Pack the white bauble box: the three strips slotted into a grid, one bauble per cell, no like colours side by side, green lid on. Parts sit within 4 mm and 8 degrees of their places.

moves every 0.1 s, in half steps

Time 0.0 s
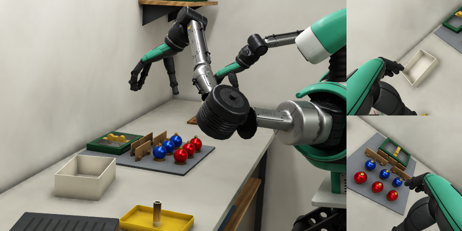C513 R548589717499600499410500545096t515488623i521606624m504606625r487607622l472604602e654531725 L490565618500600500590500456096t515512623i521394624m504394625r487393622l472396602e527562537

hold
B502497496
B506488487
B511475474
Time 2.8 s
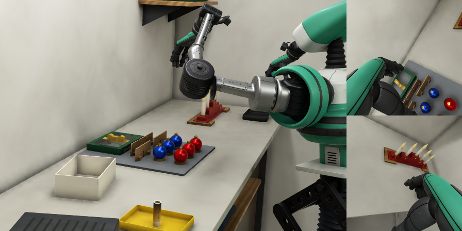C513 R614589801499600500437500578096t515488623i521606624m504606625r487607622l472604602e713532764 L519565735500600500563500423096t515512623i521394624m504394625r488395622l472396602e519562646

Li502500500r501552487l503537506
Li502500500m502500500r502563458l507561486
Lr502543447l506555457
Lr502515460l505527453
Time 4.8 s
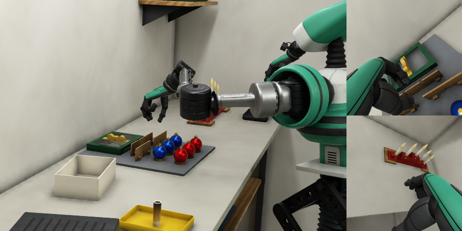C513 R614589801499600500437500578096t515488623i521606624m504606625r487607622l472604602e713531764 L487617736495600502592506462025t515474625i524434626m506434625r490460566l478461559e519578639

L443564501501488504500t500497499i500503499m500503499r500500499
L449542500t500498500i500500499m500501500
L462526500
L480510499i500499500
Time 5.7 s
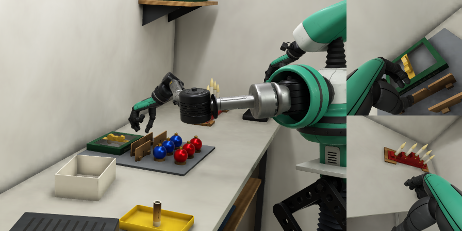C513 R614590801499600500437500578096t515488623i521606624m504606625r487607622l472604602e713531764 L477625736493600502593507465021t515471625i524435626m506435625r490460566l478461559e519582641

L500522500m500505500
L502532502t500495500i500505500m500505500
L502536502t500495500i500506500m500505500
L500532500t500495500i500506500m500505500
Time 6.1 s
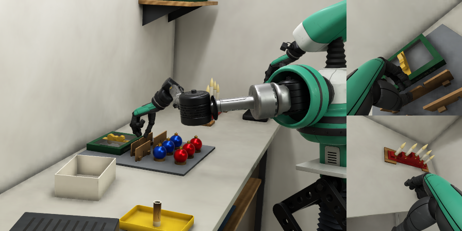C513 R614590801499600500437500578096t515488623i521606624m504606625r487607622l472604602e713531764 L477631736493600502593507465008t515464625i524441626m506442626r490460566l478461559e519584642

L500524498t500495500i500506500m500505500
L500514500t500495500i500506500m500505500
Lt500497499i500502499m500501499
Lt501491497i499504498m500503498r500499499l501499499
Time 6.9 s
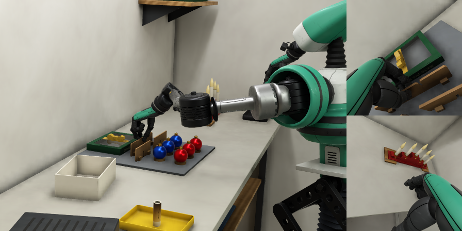C513 R614590801499600500437500578096t515488623i521606624m504606625r487607622l472604602e713531764 L477634736493600502593507465000t515460624i524446626m507446625r490460563l479461556e519585642

Lt502484495i497510497r500500497
Lr500500497l500500498
hold
L500496500t502484494r500499497l500499498e498492500
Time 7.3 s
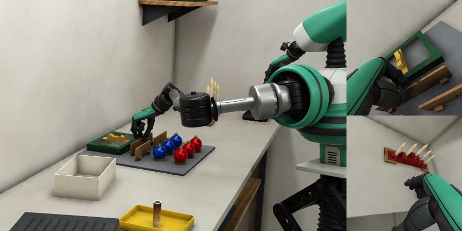C513 R614590801499600500437500578096t515488623i521606624m504606625r487607622l472604602e713531764 L477634736493600502593507465000t515460625i524447626m506446625r491460559l479461554e519585642

L500480498
L500456498
L496426490
L490410477r499499499l500499499
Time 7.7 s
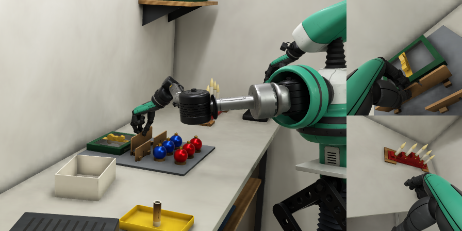C513 R614590801499600500437500578096t515488623i521606624m504606625r487607622l472604602e713531764 L476626736493600502593507465000t515460625i524447626m506446625r491459557l479460552e519582641

L479430445500496500500
L465466411500492500500
L455490392500492500500
R500498498 L453498388500492500500t503484494r500498499l500499500
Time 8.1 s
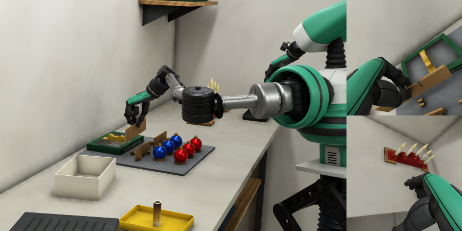C513 R614590801499600500437500578096t515488623i521606624m504606625r487607622l472604602e713532764 L470617720493600502595508469000t515460625i524447626m506446625r490459557l479459551e520578628

L453500390500494500500
L455500390498494498500
L455498390498492498500
L455498390500492500500
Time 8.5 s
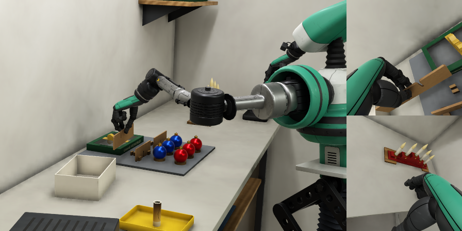C513 R614589801499600500437500578096t515488623i521606624m504606625r487607622l472604602e713532764 L461617697493600501596507473000t515460625i524447626m506446625r490457556l478458551e526575613

L455498390500492500500
L455500388500492500500
L455500390500492500500
L455500390500492500500
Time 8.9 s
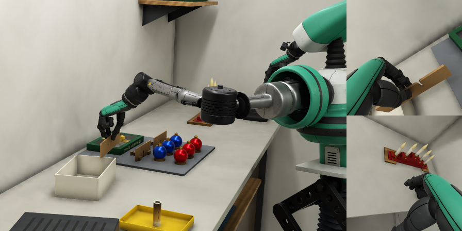C513 R614589801499600500437500578096t515488623i521606624m504606625r487607622l472604602e713532764 L452617675493600502597507479000t515460625i524447626m506446625r490457556l478458551e533572602

L455500390500492500500e525494465
L455498390500492500500
L456498396500494500500
L459500403498494500500
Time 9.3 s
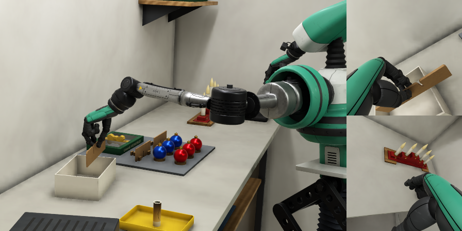C513 R614589801499600500437500578096t515488623i521606624m504606625r487607622l472604602e713532764 L442617652493600501598507484000t515460625i524447626m506446625r490457556l478458551e538570596

L469498424498494500500
L479498449
L490498475
hold
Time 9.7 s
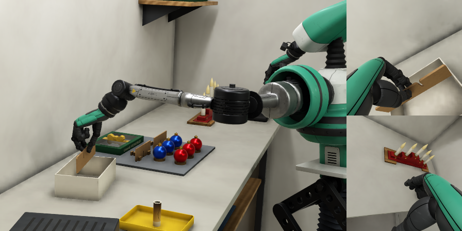C513 R614589801499600500437500578096t515488623i521606624m504606625r487607622l472604602e713532764 L438617641493600500599507486000t515460625i524447626m506446625r490457556l478458551e539570594

hold
hold
hold
L502500500496500503500
L504502501493502505500
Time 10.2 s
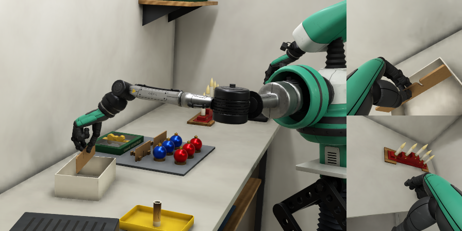C513 R614589801499600500437500578096t515488623i521606624m504606625r487607622l472604602e713531764 L438617641492600500599507486000t515460625i524447626m506446625r490457556l478458551e539570594

L506510501493504505500
L504514501495502505500
L503512504
L501508506
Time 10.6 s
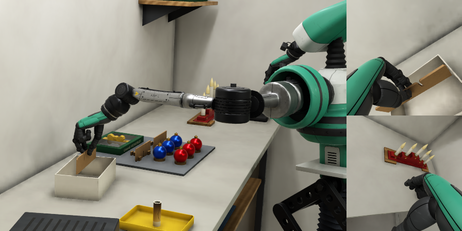C513 R614589801499600500437500578096t515488623i521606624m504606625r487607622l472604602e713531764 L438619641489599496598510485000t515460625i524446626m506446625r490457556l478458551e540569594

L501514506502500500500
L502526502506500499500
L501544496506500499500
L499558494506500499500
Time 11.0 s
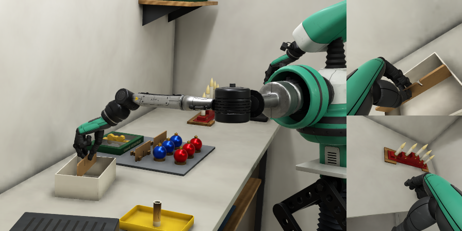C513 R614589801499600500437500578096t515488623i521606624m504606625r487607622l472604602e713531764 L439624641489599498598510485000t515460625i524446626m506446625r490457556l478458551e540570594

L499560496
L500552498
L500534500
L502520500i498511495m500507497
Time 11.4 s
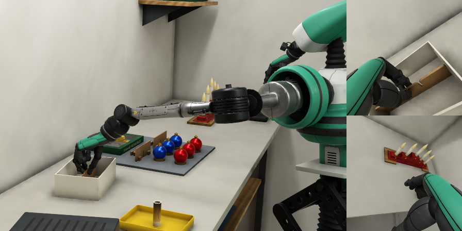C513 R614589801499600500437500578096t515488623i521606624m504606625r487607622l472604602e713532764 L438635641490599500598510485000t515460625i524446626m506446625r490457556l478458551e539570595

hold
hold
L500502502
hold
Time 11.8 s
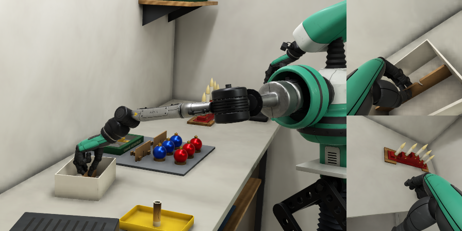C513 R614589801499600500437500578096t515488623i521606624m504606625r487607622l472604602e713531764 L438636641490599500598510485000t516460625i525447626m507446625r490457556l478458551e539570595

Lt502488496i498508497m499505498
Lt501496499i499503499m500502499
Lt500501500i500499500m500499500
L500504502t500501500i500498500
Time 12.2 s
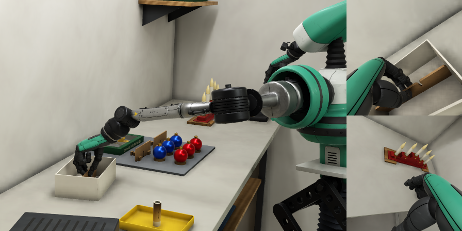C513 R614589801499600500437500578096t515488623i521606624m504606625r487607622l472604602e713531764 L438636641490599500598510485002t515462625i525446626m507445626r490457556l478458551e539570595

Lt500502500i500498500m500498500
Lt500502500i500498500m500497500
L500496500t500505500i500494500m500494500r500501501l500501501
L500476498t500509500i499490500m500490500r500501502l500500503
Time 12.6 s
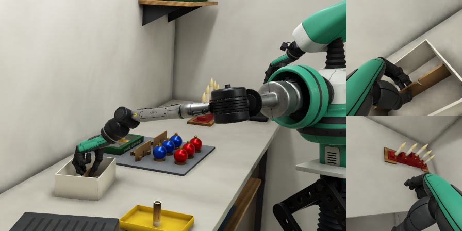C513 R614589801499600500437500578096t515488623i521606624m504606625r487607622l472604602e713531764 L438636641490599500598510485009t515466625i525442626m507441626r490458556l478459552e538570595

L500454500m500492500r500502506l501502505
L506428511r500501504l500501503
L515416528500502500500m500499500r500501507l501502505e507500493
L532438557500506498500r500501505e502506498
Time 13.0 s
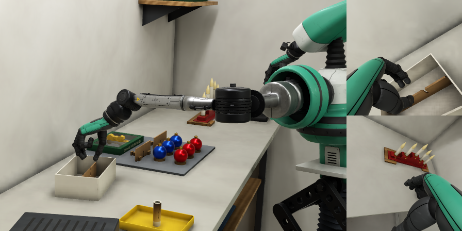C513 R614589801499600500437500578096t515488623i521606624m504606625r487607622l472604602e713531764 L440621645489599500598510484023t515472625i524434626m507434626r490459563l478460557e540569593

L547472587500510498500l501501503
L556496602500512498500
L558502604502510498500l500500501
L558504604501510496500t500500499i500500499
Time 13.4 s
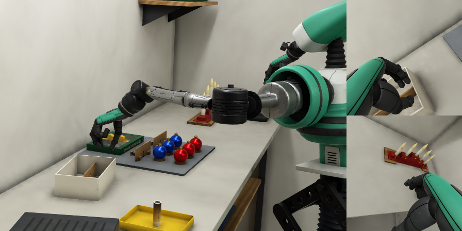C513 R614589801499600500437500578096t515488623i521606624m504606625r487607622l472604602e713531764 L452620665491600501597509477023t515472625i524434626m507434626r490460566l479461559e538570595

L558502606499510496500
L558502604500510498500
L558502604502510498500
L558504604502512498500
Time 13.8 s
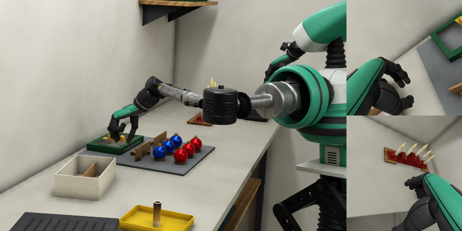C513 R614589801499600500437500578096t515488623i521606624m504606625r487607622l472604602e713531764 L464620687493600502595508470023t515472624i524434625m507434626r490460566l479461560e533572602

L558506602500512498500
L554520594500510498500
L547532585
L535536563
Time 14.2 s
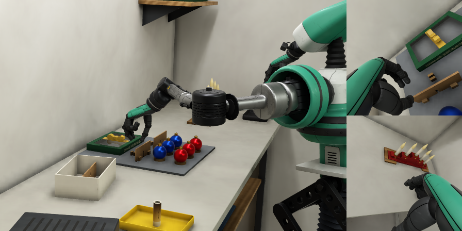C513 R614589801499600500437500578096t515488623i521606624m504606625r487607622l472604602e713531764 L474625706494600502593507465023t515472624i524434625m507434626r490460566l479461560e526576612

L523530539
L511518516
hold
hold
hold
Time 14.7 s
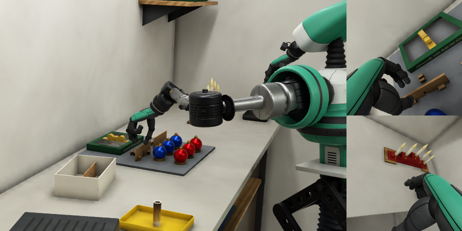C513 R614589801499600500437500578096t515488623i521606624m504606625r487607622l472604602e713531764 L476629709494600502593507465023t515472624i524434625m507434626r490460566l479461560e524578616

L500512500t500496500i500504500m500506499
L500524498
L502530498502500502500t500496500m500505500
L501524496t500497500i500504500m500504500
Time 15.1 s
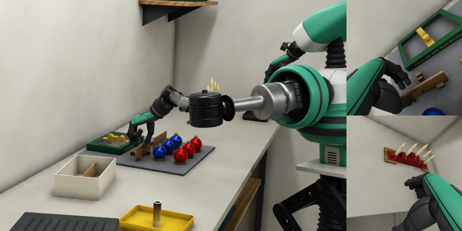C513 R614589801499600500437500578096t515488623i521606624m504606625r487607622l472604602e713531764 L476632709493600503593507465015t515469624i524438625m507440625r490460566l479461560e525579616

L502514498t500497500i500504500m500504500
Lt500497500i500504500m500505500
Lt499496500i500504500m500505500
L500500500i500504500m500505500
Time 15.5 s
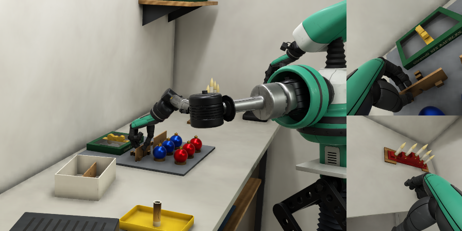C513 R614589801499600500437500578096t515488623i521606624m504606625r487607622l472604602e713531764 L476634709493600503593508465006t515465624i524443625m507445625r490460566l479461560e525579616

Lt500496500i500504500m500504500
Lt500501500i500505500m499500500
Li500505500
Lt500495498i499501499m499504498
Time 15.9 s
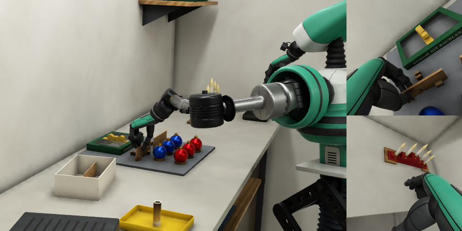C513 R614589801499600500437500578096t515488623i521606624m504606625r487607622l472604602e713531764 L476634709493600503593508465003t515465624i524448626m506447625r490460566l479461560e525579616

Lt501488496i498502498m500506497r500500497l500500498
Lt502484495i498503498m500508497l501500497
Li499504498r500500497
Lt501487496r500500497l501499497
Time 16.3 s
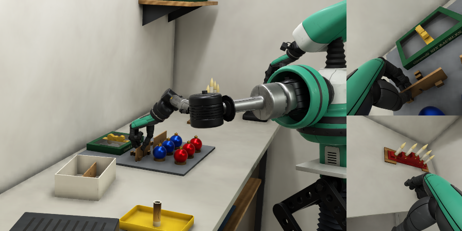C513 R614589801499600500437500578096t515488623i521606624m504606625r487607622l472604602e713531764 L476634709493600503593508465000t515462624i523447625m507447626r490460563l479461557e525579616

L500496500t501488496i499505498m499508496r500500497
L500480500l500500498
L500456500r500500497l500500498
L497428494
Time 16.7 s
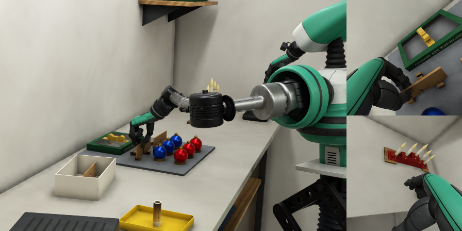C513 R614589801499600500437500578096t515488623i521606624m504606625r487607622l472604602e713531764 L476630709493600503593508465000t515462624i523447625m507448625r490460560l479460554e525578615

L494414489500498500500r500499497l500499498
L490430477500488500500
L486460468498476500500
L481484457498468500500r499499499l500499499
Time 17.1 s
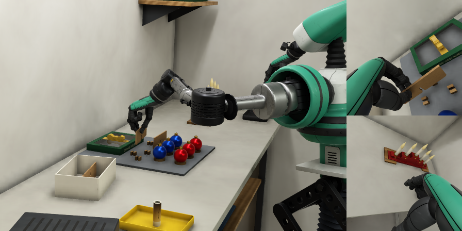C513 R614589801499600500437500578096t515488623i521606624m504606625r487607622l472604602e713531764 L474617704493600502596508473000t515462624i523447625m507448625r490459557l479459552e525576614

L478494451500464500500
L477500445500462498500
L475500445500460498500i499504498r500498499l500499499
L474498444498460500500
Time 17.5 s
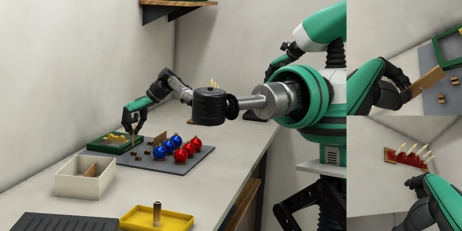C513 R614589801499600500437500578096t515488623i521606624m504606625r487607622l472604602e713531764 L470616694493600501600507499000t515462624i523447625m507448625r490458556l478458551e526575612

L474498444498462500500
L474500444500462500500
L474500444500462500500
L474500444500462500500
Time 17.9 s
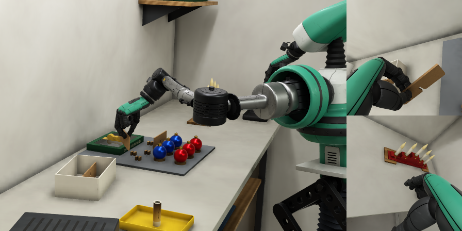C513 R614589801499600500437500578096t515488623i521606624m504606625r487607622l472604602e713531764 L464616682493600499596507526000t515462624i523446625m507448625r490457556l478458551e527575610

L474500444498462500500t500488496m499508495
L474500444498462500500
L474498444498462500500
L474498444500462500500
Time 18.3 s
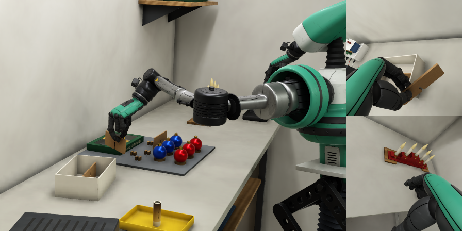C513 R614589801499600500437500578096t515488623i521606624m504606625r487607622l472604602e713531764 L459616670494600497586507551000t515462624i523446625m507449625r490457556l478458551e527575610

L474500444500460500500
L474500442498460500500
L474498444498462500500
L474498444500462500500e493494507
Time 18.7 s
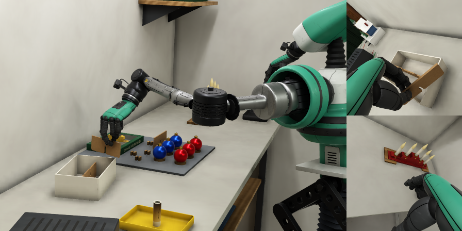C513 R614589801499600500437500578096t515488623i521606624m504606625r487607622l472604602e713531764 L454616658495600495568507573000t515462624i523446625m507449624r490457556l478458551e526575612

L474500444500462500500
L474498442498462500500
L476500443498462500500
L474498444500462500500
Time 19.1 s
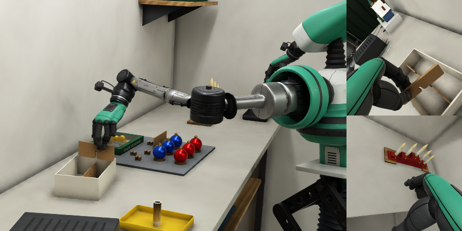C513 R614589801499600500437500578096t515488623i521606624m504606625r487607622l472604602e713532764 L449616646497600494546507589000t515462624i523446625m507449624r490457556l478458551e525575614

L474498444500462500500
L475500445498464500500
L478500451498468502500
L483498462500474502500
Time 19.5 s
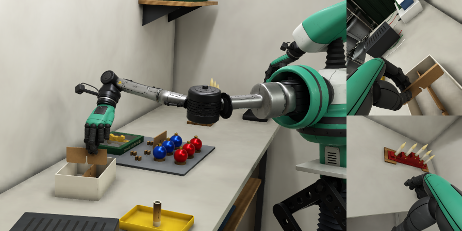C513 R614589801499600500437500578096t515488623i521606624m504606625r487607622l472604602e713532764 L444617635499600493522507597000t515462624i523446625m507449624r490457556l478458551e523575619

L489498473500482500500
hold
L497500496498498500500
hold
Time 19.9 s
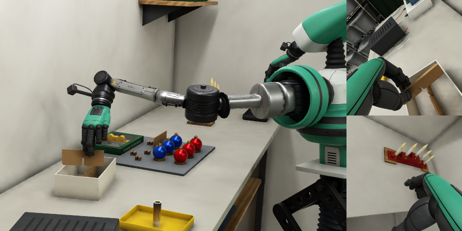C513 R614589801499600500437500578096t515488623i521606624m504606625r487607622l472604602e713532764 L442616632500600493514507599000t515462624i523446625m507449624r490457556l478458551e522576622

hold
L502518500502506500500
L504538497504512499500
L504552497504518499500t499488496i500504499m498508496
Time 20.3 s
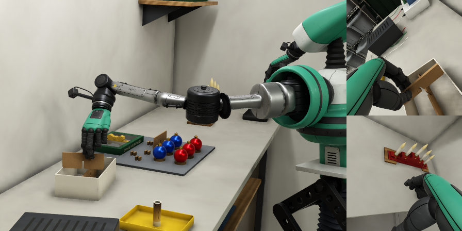C513 R614589801499600500437500578096t515488623i521606624m504606625r487607622l472604602e713532764 L442620632500600494518506598000t516462624i523446625m507449624r490457556l478458551e523576620

L502556498504520499500
L502548498504514499500
L502536498504508499500
L502530500
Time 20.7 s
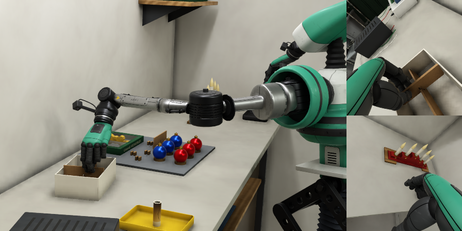C513 R614589801499600500437500578096t515488623i521606624m504606625r487607622l472604602e713532764 L442630631499600496528504596000t515462624i524446625m506449625r490457556l478458551e525577616

L500530500
L500528500
L500520500
L500512500
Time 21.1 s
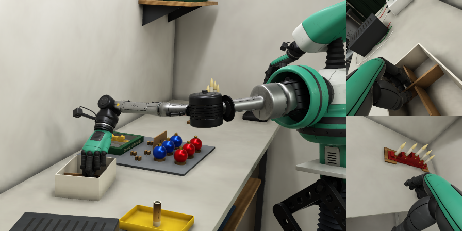C513 R614589801499600500437500578096t515488623i521606624m504606625r487607622l472604602e713532764 L442636631499600497528503596000t515462624i524446625m506449625r490457556l478458551e525579616

hold
L502500500
hold
hold
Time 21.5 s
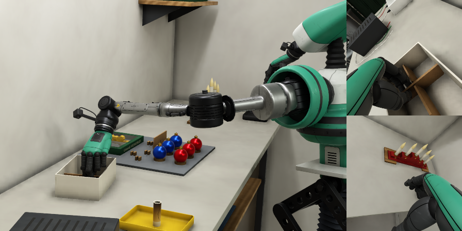C513 R614589801499600500437500578096t515488623i521606624m504606625r487607622l472604602e713532764 L443636631499600497528503596000t515462624i524446625m506449625r490457556l478458551e525579616

L500502500t499491497i499503499m500506497
Lt500497499i500501500m500502499
Lt500501500i500499500m500499500
Lt500501500i500499500
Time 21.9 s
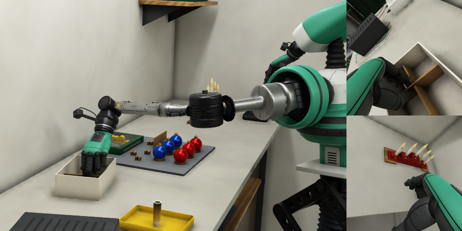C513 R614589801499600500437500578096t515488623i521606624m504606625r487607622l472604602e713532764 L443636631499600497528503596002t515463624i524445625m506448625r490457556l478458551e525579616

Lt500502500i500498500m500498500
L500498500t500502500i500497500m500497500
L500480500t500506500i500494500m500492500r500501501l500501501
L500456502t500508500i500491500m500489500r500501502l501502504
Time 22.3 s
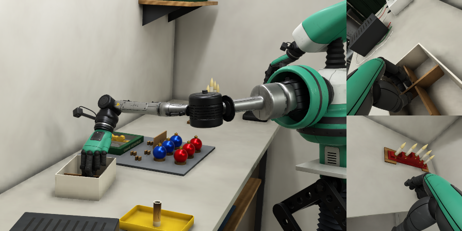C513 R614589801499600500437500578096t515488623i521606624m504606625r487607622l472604602e713532764 L443634631499600497528503596011t515467624i524441625m506442625r490458556l478458551e525578616

L504428510t500506500r500502506l500501503
L509416519500502500500r500501504l501502505
L516436534498514500500r500501507l500500503
L520468549498526500500l500500503
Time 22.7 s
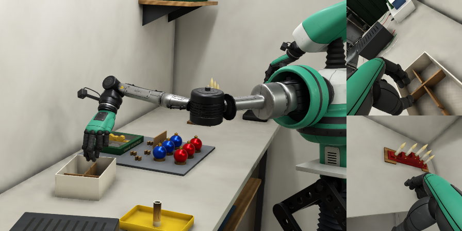C513 R614589801499600500437500578096t515488623i521606624m504606625r487607622l472604602e713532764 L445620637499600496534504594022t515472624i524435625m506435625r490459563l478460557e525576615

L528492568500534500500l500500502
L536500581500538500500r500500502
L539502589500540500500
L539502589500540500500l501500501
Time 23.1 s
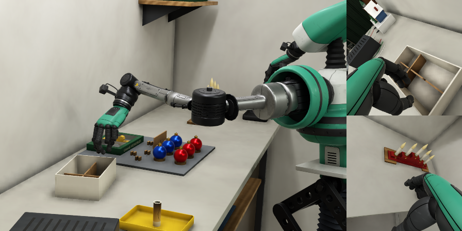C513 R614589801499600500437500578096t515488623i521606624m504606625r487607622l472604602e713532764 L452620653497600496558505581022t515472624i524435625m506435625r490459566l478460558e526576612

L539500589500538500500
L539500589500538500500
L539502589502540500500l500501501e494496511
L539502587502540500500
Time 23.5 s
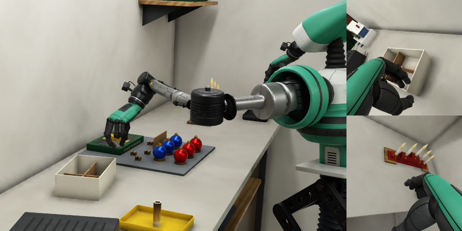C513 R614589801499600500437500578096t515488623i521606624m504606625r487607622l472604602e713532764 L460620671496600497578505562022t515472624i524435625m506435625r490459566l479461559e525576614

L539500587500538500500
L539502587500538500500
L537500587500538500500
L537500587500540500500
